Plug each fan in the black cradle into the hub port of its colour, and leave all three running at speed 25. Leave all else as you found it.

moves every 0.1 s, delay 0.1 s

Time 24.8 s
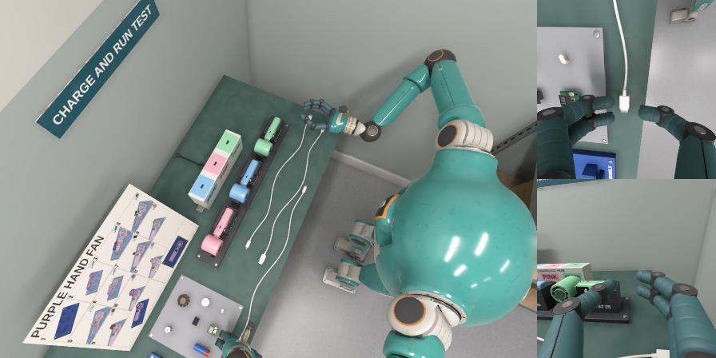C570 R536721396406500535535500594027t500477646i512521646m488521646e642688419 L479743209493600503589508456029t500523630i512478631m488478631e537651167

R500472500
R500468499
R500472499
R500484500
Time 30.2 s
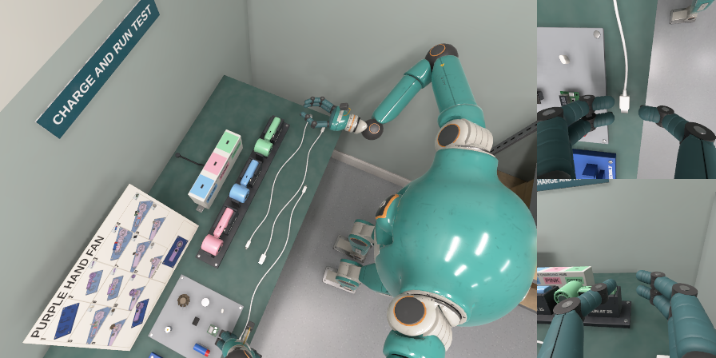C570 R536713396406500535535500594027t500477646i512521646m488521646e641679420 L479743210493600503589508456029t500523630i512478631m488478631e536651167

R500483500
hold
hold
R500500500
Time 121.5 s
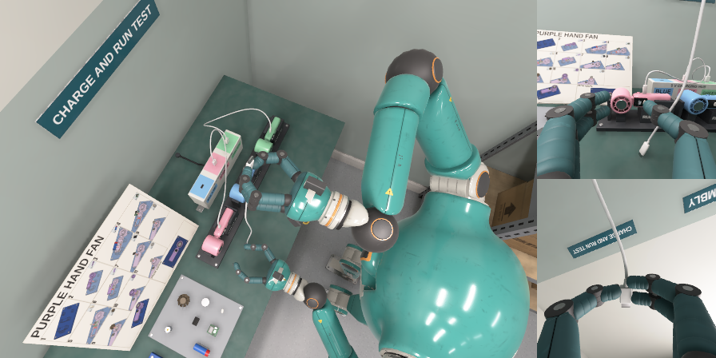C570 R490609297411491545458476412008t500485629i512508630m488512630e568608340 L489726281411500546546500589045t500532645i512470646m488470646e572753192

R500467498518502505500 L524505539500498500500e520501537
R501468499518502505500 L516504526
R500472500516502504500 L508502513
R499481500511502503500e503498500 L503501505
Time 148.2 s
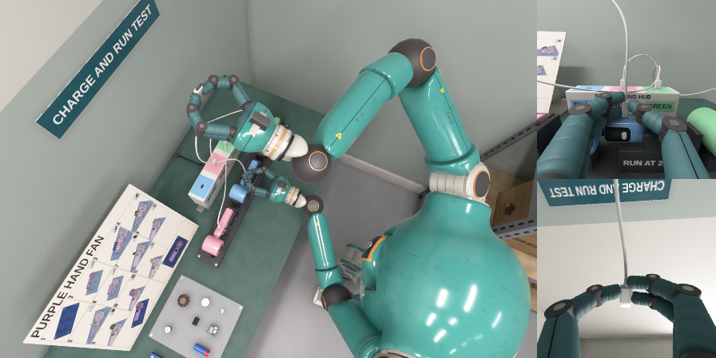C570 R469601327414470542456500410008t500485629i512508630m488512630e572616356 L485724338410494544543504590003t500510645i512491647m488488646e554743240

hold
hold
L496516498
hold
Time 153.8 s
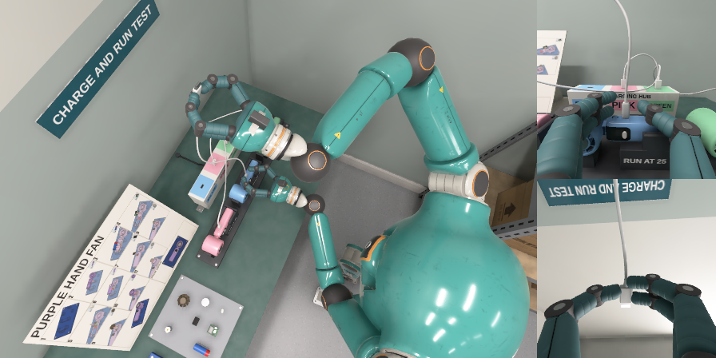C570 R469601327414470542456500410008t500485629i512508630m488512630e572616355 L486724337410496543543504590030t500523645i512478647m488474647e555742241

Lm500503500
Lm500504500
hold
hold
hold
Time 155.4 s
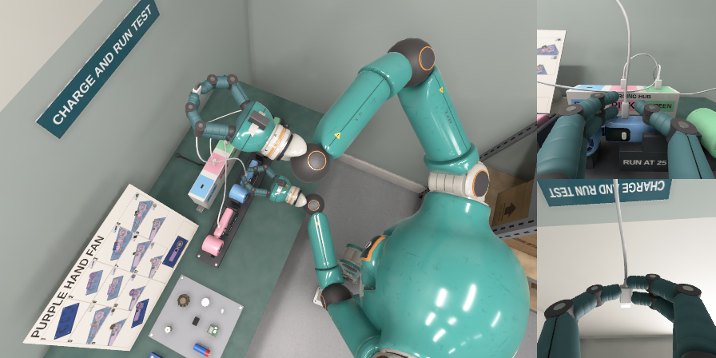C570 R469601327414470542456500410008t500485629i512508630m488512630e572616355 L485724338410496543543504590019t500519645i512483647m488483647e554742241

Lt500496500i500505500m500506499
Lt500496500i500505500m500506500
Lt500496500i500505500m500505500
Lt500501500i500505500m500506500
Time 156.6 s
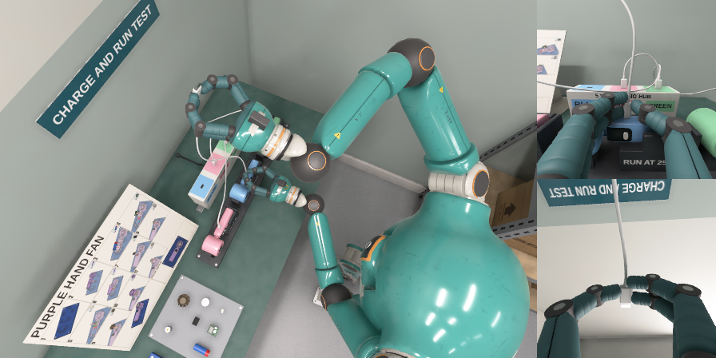C570 R469601327414470542456500410008t500485629i512508630m488512630e572616355 L485724338410496543543504590003t500513645i512494646m488491647e554742241

hold
hold
hold
hold
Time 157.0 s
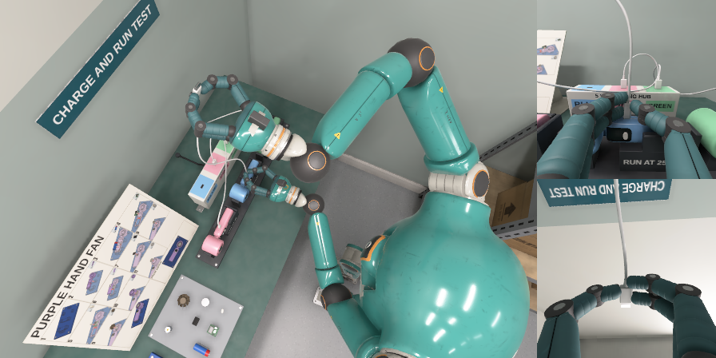C570 R469601327414470542456500410008t500485629i512508630m488512630e572616355 L485724338410496543543504590003t500513645i512494646m488491647e554742241

hold
hold
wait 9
L500503500
L499504500
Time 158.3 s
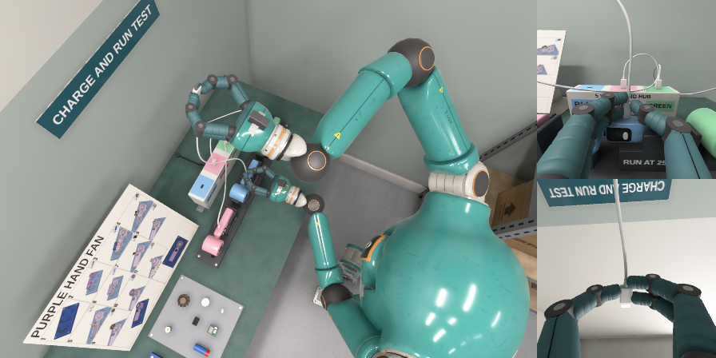C570 R469601327414470542456500410008t500485629i512508630m488512630e572616355 L485724338410496543543504590003t500513645i512494646m488491647e554742241

L499506500
L499507500
L499509500
L498510500
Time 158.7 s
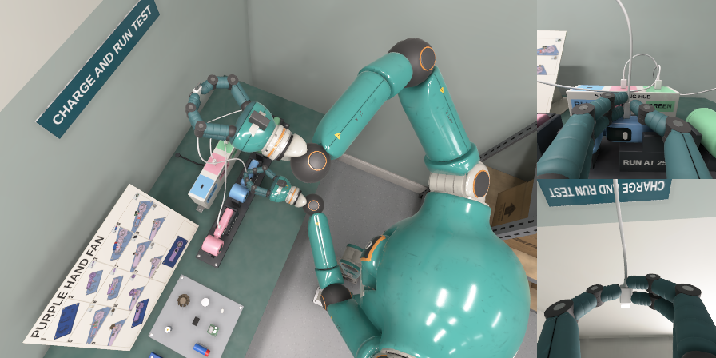C570 R469601327414470542456500410008t500485629i512508630m488512630e572616355 L485724338410495543543504590003t500513645i512494646m488491647e554742241

L498512500
L498513500
hold
hold
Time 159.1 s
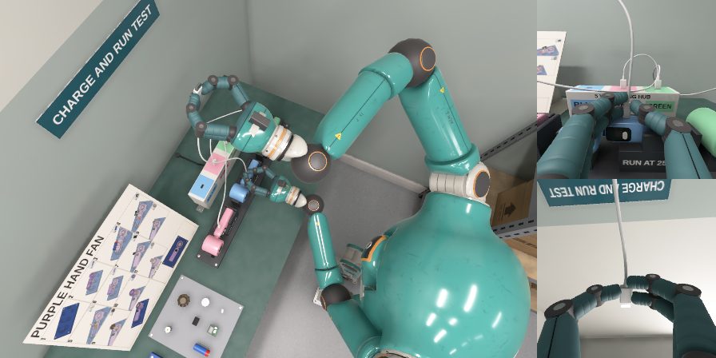C570 R469601327414470542456500410008t500485629i512508630m488512630e572616355 L485724338410494543543504590003t500513645i512494646m488491647e554742241

hold
L497513499
hold
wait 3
L497515499
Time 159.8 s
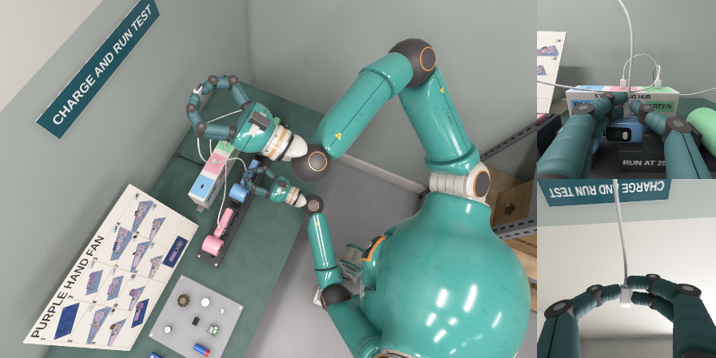C570 R469601327414470542456500410008t500485629i512508630m488512630e572616355 L485724338410494543543504590003t500513645i512494646m488491647e553742241

L496517498
L495517499
hold
L495517499
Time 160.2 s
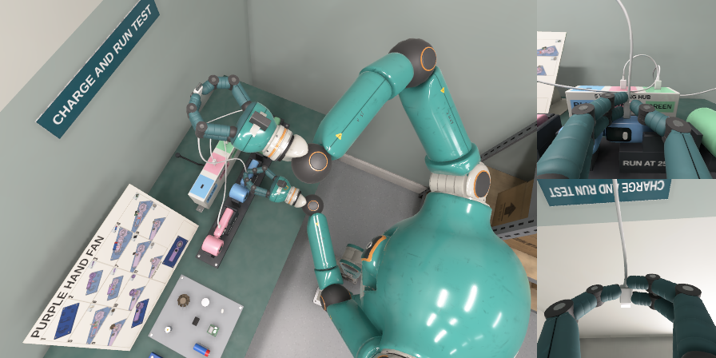C570 R470601327414470542456500410008t500485629i512508630m488512630e572616355 L485724338410493544543504590003t500513645i512494646m488491647e553742241

hold
L497517498
L498517497
hold
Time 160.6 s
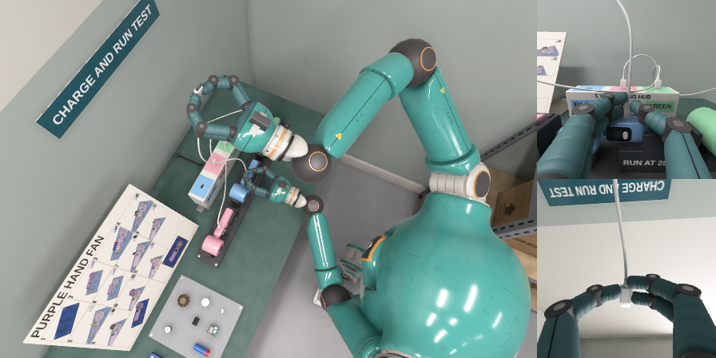C570 R469601327414470542456500410008t500485629i512508630m488512630e572616356 L485724338410493544543504590003t500513645i512494646m488491647e553742240

hold
hold
L496517499
hold
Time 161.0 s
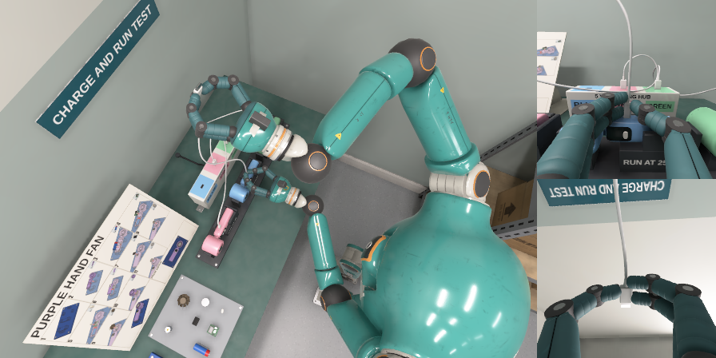C570 R469601327414470542456500410008t500485629i512508630m488512630e572616356 L485724338410493544543504590003t500513645i512494646m488491647e553742240

hold
hold
hold
L498509499t500476487i500518490m500521490
L500503500t500489494i500505495m500508495
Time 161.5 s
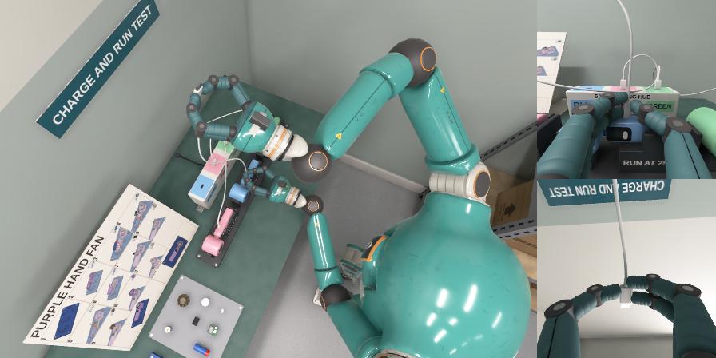C570 R469601327414470542456500410008t500485629i512508630m488512630e572616355 L485724338410494543543504590003t500513645i512494646m488491647e554742240

L500502500t500504499i500490499m500493499
L500502500t500510501i500485501m500488500
Lt500511501i500484501m500487500
Lt500509502i500490501m500488501
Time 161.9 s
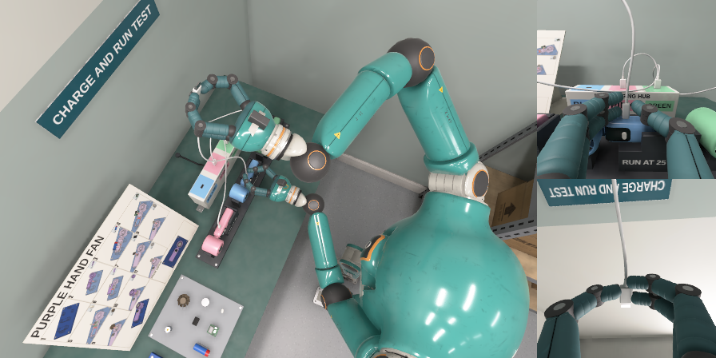C570 R469601327414470542456500410008t500485629i512508630m488512630e572616355 L486724338410496543543504590020t500520645i512482646m488483646e554742241

L500501498t500503500i500496500m500490500
L502499498
L502499498t500499500m500495500
Lm500499500
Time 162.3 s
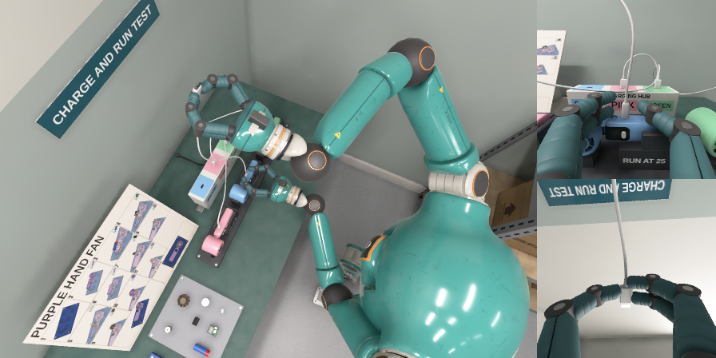C570 R469601327414470542456500410008t500485629i512508630m488512630e572616355 L486724337410496543543504590030t500523645i512478647m488474646e555743241

Lm500503500
Lm500505500
hold
L500500500
hold
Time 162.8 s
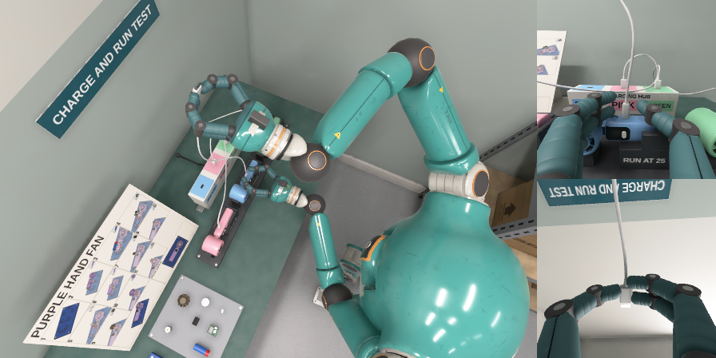C570 R469601327414470542456500410008t500485629i512508630m488512630e572616355 L486724337410496543543504590028t500523645i512478647m488478646e555743241

hold
R496509501492499501500 L505501497
R491518502484497503500 L511500494
R486527503476495504500e486516501 L516499492e504506491
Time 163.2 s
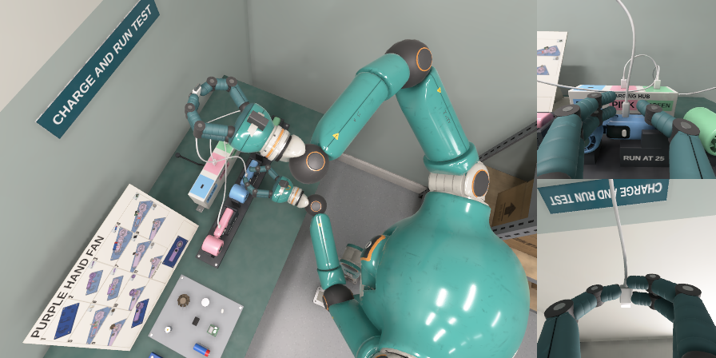C570 R467605327414474544458489410008t500485629i512508630m488512630e569618356 L489723336410496543543504590027t500523645i512478647m488478646e557743239

R484532504471495505500 L518498489e504506488
R483535504468495506500 L511497480e506509482
R482536504466495507500 L502495470500501500500
R481539505465496507500 L495495457
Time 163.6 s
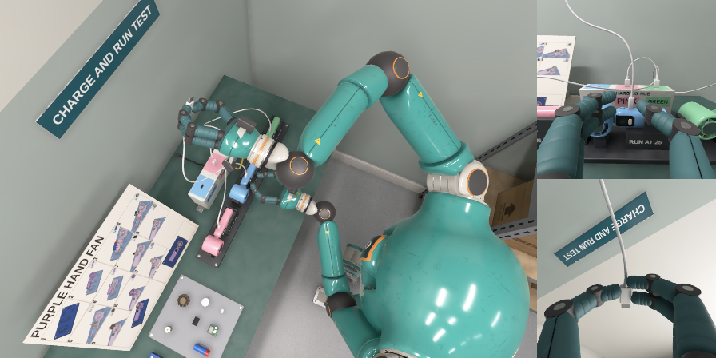C570 R459622330412490547469439428008t500485629i512508630m488512630e562629357 L493722325410497544544504590027t500523645i512478646m488478646e559747231

R481537504465497507500 L492494448501501499500e502513455
R481538504465498507500 L487496444501502499500e497511450
R482537504465500507500 L481497444e493508449
R481539505465502506500 L477499444500502499500e490504448
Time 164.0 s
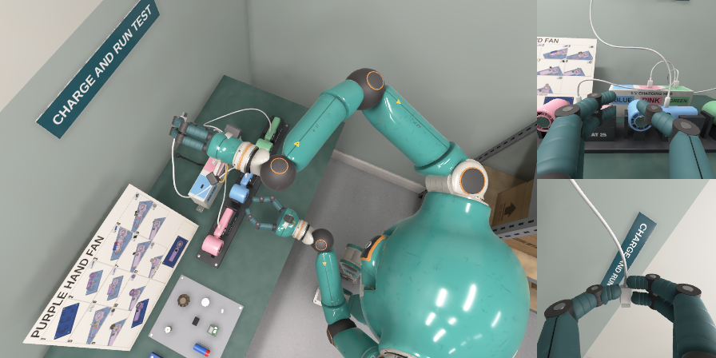C570 R452637331412504547477410464008t500485629i512508630m488512630e555642357 L488720304411498546546503589027t500523645i512478646m488478646e558752210

R481537504466503507500 L476499445e488500446
R483538504466504508500 L476500445501502500500e488495444
R485537504466504508500 L476501446501502499500e489491443
R487538503466505509500 L476500445e490486443
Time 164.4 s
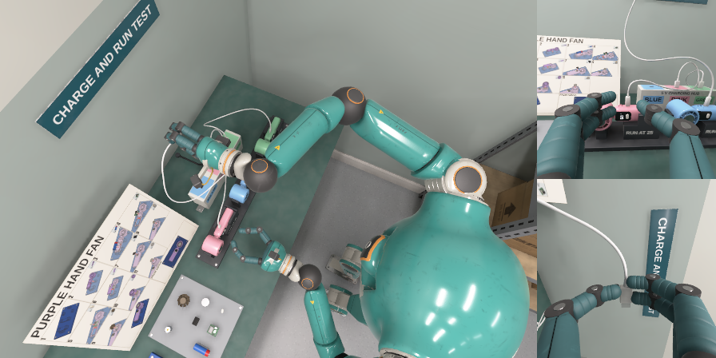C570 R444656333413521546489403523008t500485629i512508630m488512630e550656355 L476720276413499550550501587027t500523645i512478646m488478646e552750185

R490539502466506510500 L476500446500501500500e492480443
R492539500467507511500 L476500446500502499500e495476443
R495538500468509511500 L477500448500502499500e500474448
R497540499468509512500 L480500454500502499500e508480461
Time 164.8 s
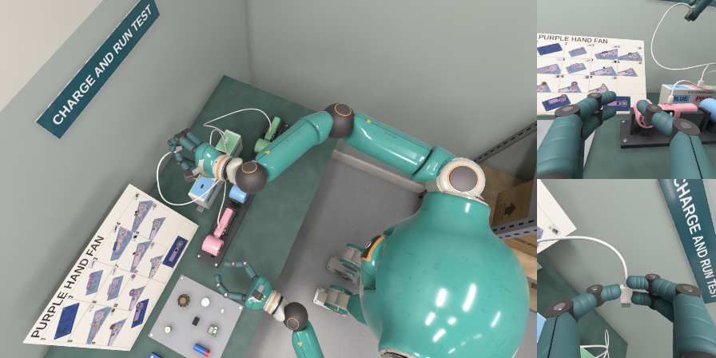C570 R441674333415529544509426567008t500485629i512508630m488512630e547671353 L465720253415500553553501585027t500523645i512478646m488478646e550740160

R498540499468510513500e501536496 L483500463e514487476
R501546499469509515500e505542496 L491501479
R503549498472508519500e511550497 L497500493
R508560496478507523500e518560496
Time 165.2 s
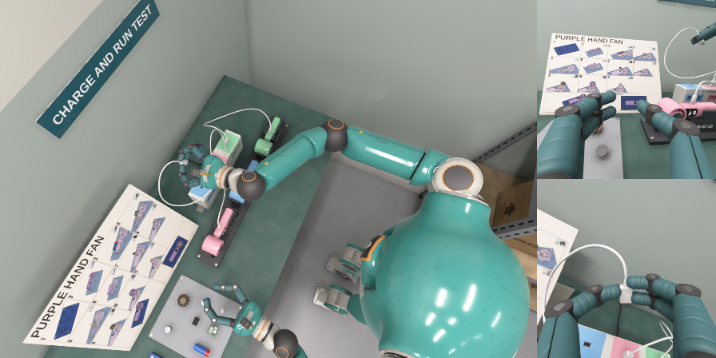C570 R441692332414529542530462588008t500485629i512508630m488512630e550690351 L462720245415500553553500585027t500522645i512478646m488478646e553736153

R512561494484505526500
R512552492490503523500e525560485
R510539493494502517500e522551479
R506521497497501510500e515532483
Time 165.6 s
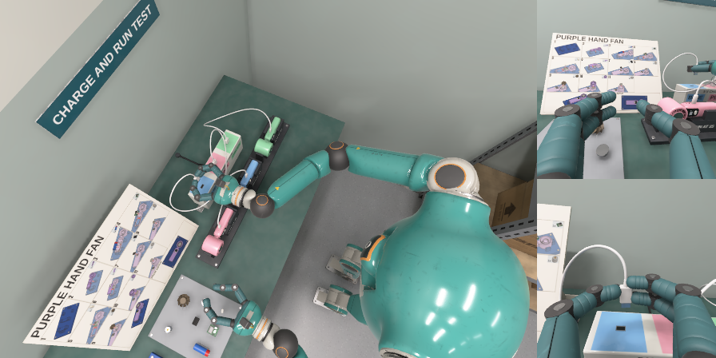C570 R446714330410508543543491590008t500485629i512508630m488512630e560716345 L462720245415500553553500585027t500522645i512478646m488478646e553736154

R503510499499501505500e508517490
R501502500e503508494
Re503507495
hold
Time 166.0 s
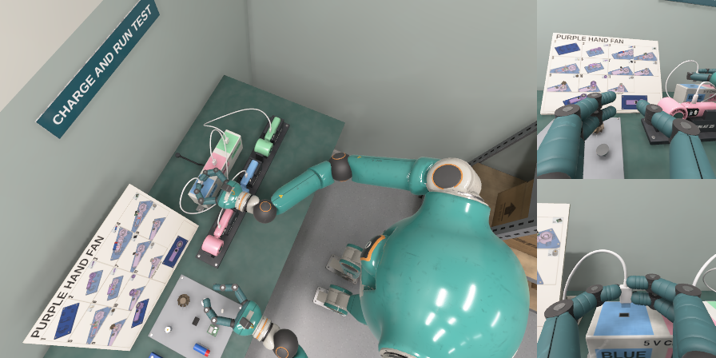C570 R447716329410504544544494590008t500485629i512508630m488512630e562721342 L462720245415500553553500585027t500522645i512478646m488478646e553736154

R500501500e502505495
Re502505495
hold
hold
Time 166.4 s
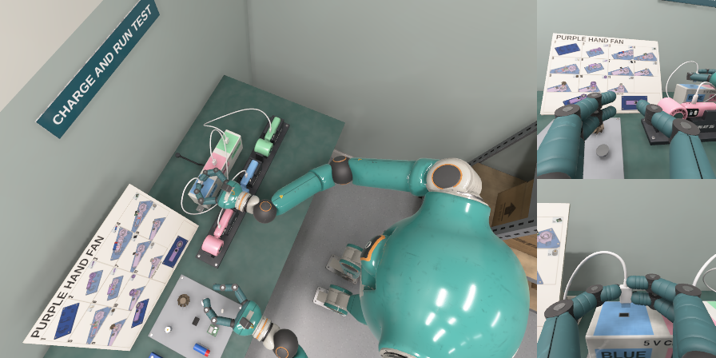C570 R447716329410504544544493590008t500485629i512508630m488512630e563723340 L462720245415500553553500585027t500522645i512478646m488478646e553736154

hold
R499506499
R498511499e502506492
R498509499e503508491
Re502506493
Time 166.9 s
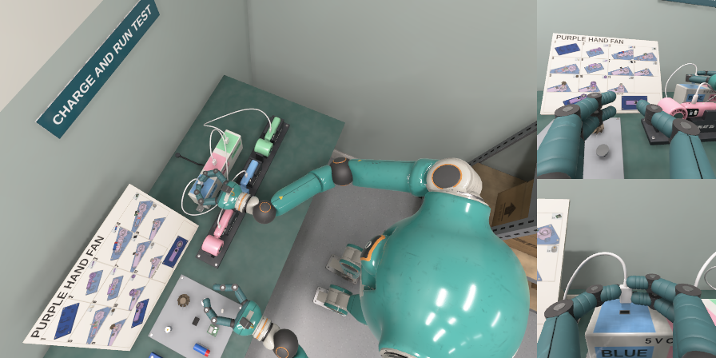C570 R446719329410504544544493590008t500485629i512508630m488512630e564725338 L462720245415500553553500585027t500522645i512478646m488478646e553736154

R500501500
Re502505494
hold
hold
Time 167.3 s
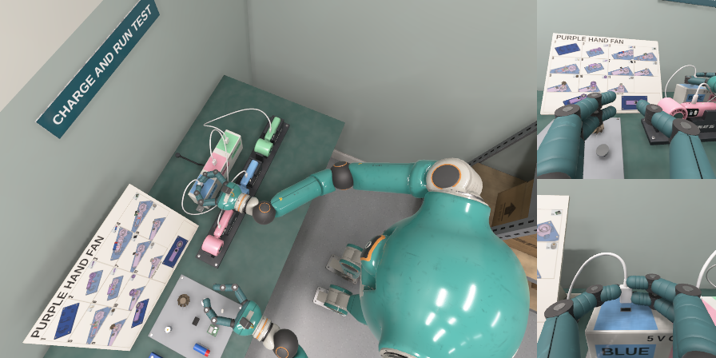C570 R446720329410504544544493590008t500485629i512508630m488512630e565727336 L462720245415500553553500585027t500522645i512478646m488478646e553736154

hold
hold
hold
R500500500499500500500
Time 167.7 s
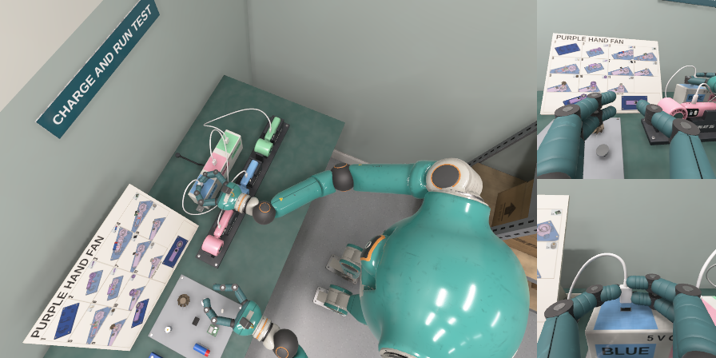C570 R446720329410504544544493590008t500485629i512508630m488512630e565726336 L462720245415500553553500585027t500522645i512478646m488478646e553736154

R500501500e503504495
R500502500e504507493
R500503500e504506493
R500504501500499500500e504505494
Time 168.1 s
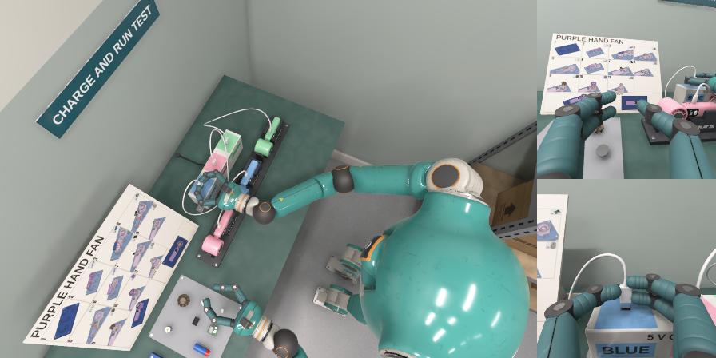C570 R446720329410505544544494590008t500485629i512508630m488512630e566729333 L462720245415500553553500585027t500522645i512478646m488478646e553736154

R500504500e504505494
R500504500e503505493
R500504500e502505493
hold
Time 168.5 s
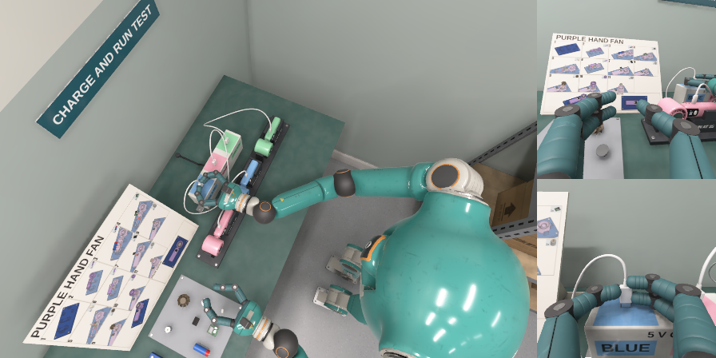C570 R446721329410504543543494590008t500485629i512508630m488512630e567730331 L462720245415500553553500585027t500522645i512478646m488478646e553736154

hold
hold
hold
R500505500
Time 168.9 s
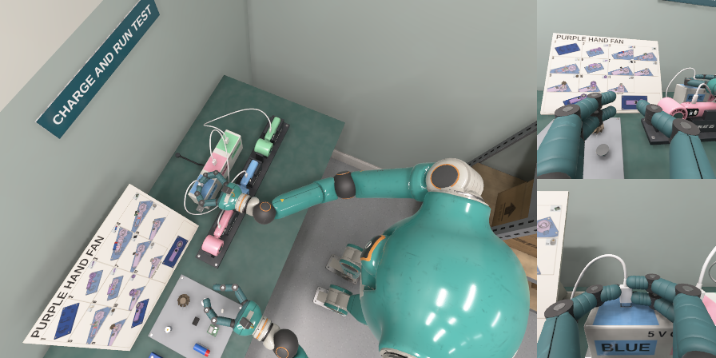C570 R446721329410504543543494590008t500485629i512508630m488512630e567731330 L462720245415500553553500585027t500522645i512478646m488478646e553736154

R500507500
R500509500
R500511501e503505493
R500512501e504507490
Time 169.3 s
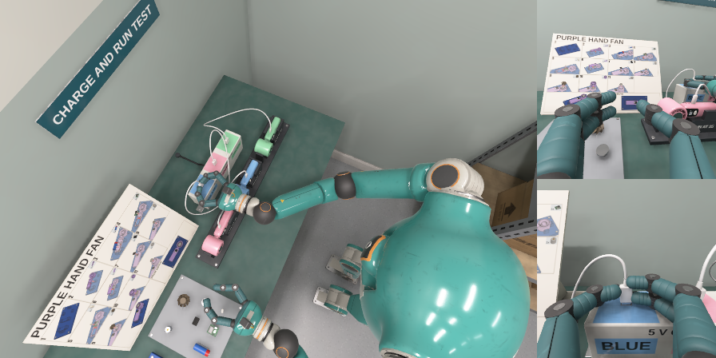C570 R446723329410504543543494590008t500485629i512508630m488512630e568731329 L462720245415500553553500585027t500522645i512478646m488478646e553736154

R500512501e504506492
R500511501
hold
hold
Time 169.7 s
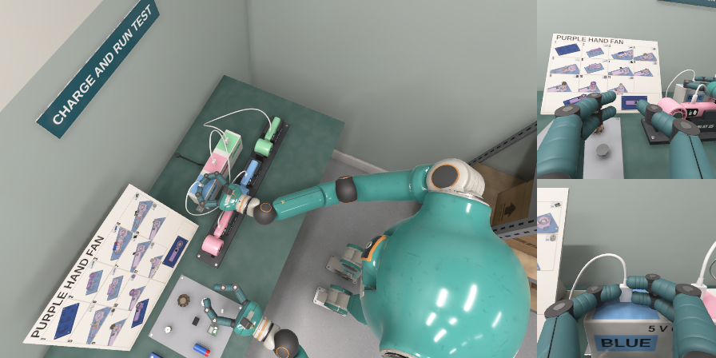C570 R446723329410503543543494590008t500485629i512508629m488512631e568733327 L462720245415500553553500585027t500522645i512478646m488478646e553736154

R500505501t500508496i500495498m500492497
R500501501t500503498i500502499m500498498
R499501501500501499500t500496501i500509501m500505500
Rt500494501i500512502m500507500
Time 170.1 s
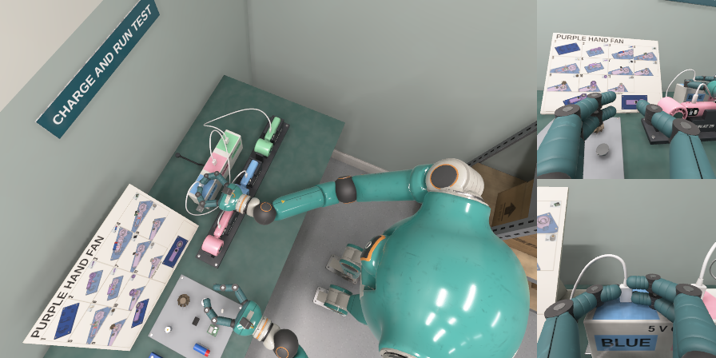C570 R446723329410505543543494590010t500485629i512510629m488514631e568733327 L462720245415500553553500585027t500522645i512478646m488478646e553736154

R500501501t500493501i500512502m500507500
R501499501m500506500
R503494500497500502500t500498500i500503500m500505500
R504489499495499503500m500502500
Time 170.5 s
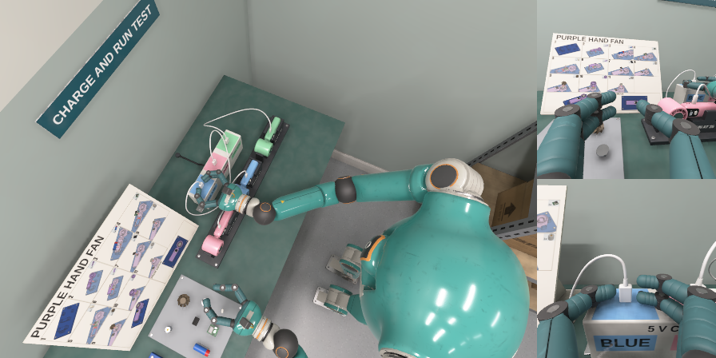C570 R447722329410505543543497590026t500478630i512521631m488522631e568733327 L462720245415500553553500585027t500522645i512478646m488478646e553736154

R503492499t500501500i500499500m500499500
R501496500499500501500
R500499500
hold
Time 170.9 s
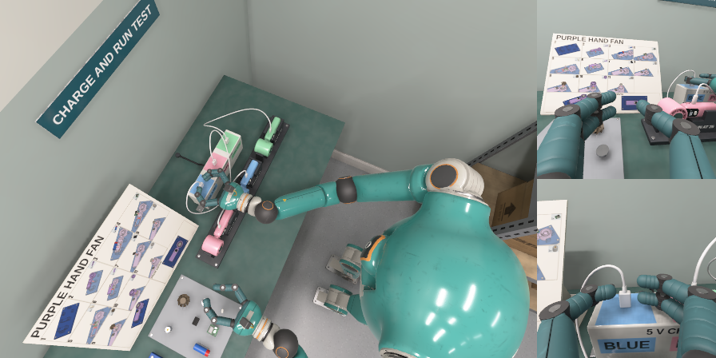C570 R447720329410504543543500590024t500479630i512520631m488520631e569733327 L462720245415500553553500585027t500522645i512478646m488478646e553736154

hold
R506499497t500504500i500495500m500495500 Lt500495500i500505500m500504500
R512498494499500500500
R518495491t500504500i500495500m500495500 Lt500495500
R522490489t500503500i500495500m500495500e512508502 L501501502t500495500i500505500m500504500
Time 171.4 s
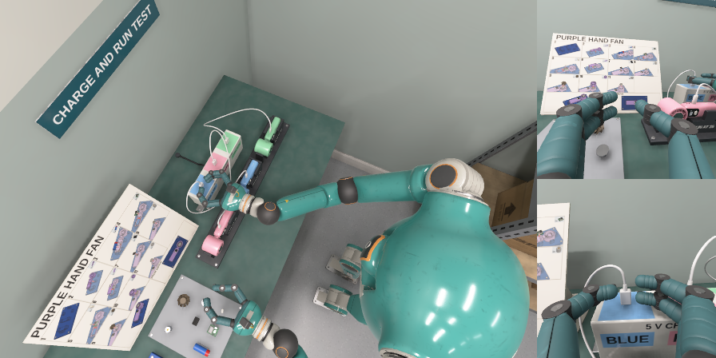C570 R451719327410504543543500590017t500482630i512517631m488517631e572736326 L462720245415500553553500585020t500519645i512482647m488481646e553736154

R525485488500498498500t500503500i500495500m500495500e511507505 L506502512498502497500t500495500i500505500m500504500
R528481487500497496500t500503500i500495500m500495500e511506506 L512503525495504494500t500495500i500505500m500504500
R538478483499495494500t500504500i500495500m500495500e513507504 L519508538493506491500t500495500i500505500m500504500
R548477478498494492500t500504500i500495500m500495500e514508502 L524514548492507488500t500495500i500505500m500504500
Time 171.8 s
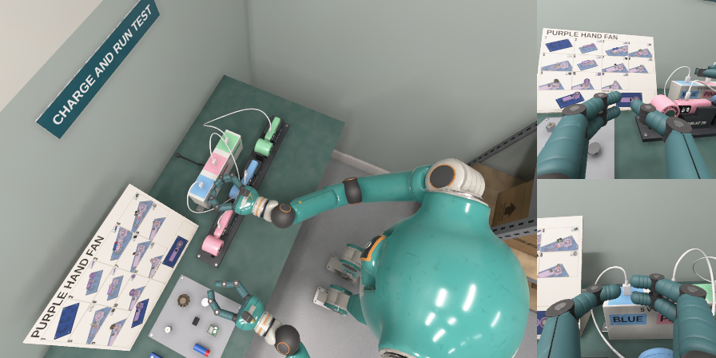C570 R463712321409508540540499592009t500485630i512511631m488511631e577739328 L466721253417508556556501583010t500513645i512487647m488485646e545735156

R556487476498494491500t500504500i500495500m500495500e519510501 L526516553491507488500t500495500i500505500m500504500
R557498482498493491500t500504500i500494500m500495500e524512502 L526516553490508488500t500495500i500505500m500504500
R551510505498493490500t500505500i500494500m500495500e534512516 L522517553490508487500t500496500i500505500m500504500
R544521531498493490500t500505500i500498500m500498500e543508533 L514518550490508487500i500505500m500504500
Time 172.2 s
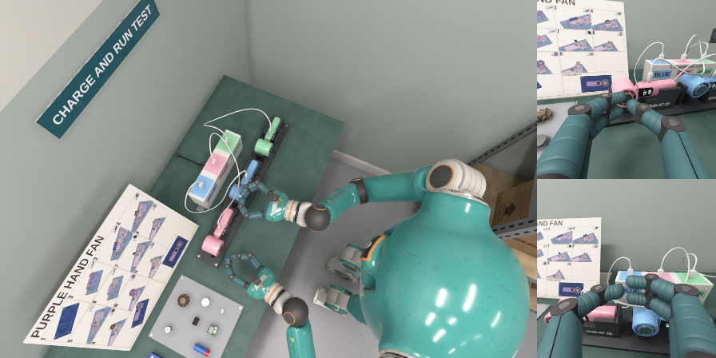C570 R487707312407522529529498596000t500490630i512505631m488506631e588744331 L477729276428530562565501576000t500507645i512492647m488490646e531739174

R536525547498493491500t500501499i500499499e551501545 L497515538492507489500i500503500m500504500
R530527552498493491500t500504497i500497498m500497498e554494548 L482513522494505492500m500504500
R527526552498494491500t500506495i500495496m500495496e556486547 L483507509497503496500t500496498i500503498m500502499
R528527553498494492500t500509494i500493495m500492495e558479545 L492503503499501498500t500487494i500510495m500508496
